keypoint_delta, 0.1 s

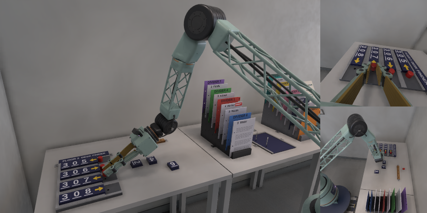R -233 579 837, -78 54 -32, -38 0 92, 21. Base. Camera 639, 0 31 95, 100 0 0

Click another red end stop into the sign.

R499503500493501518509501479 B500500500
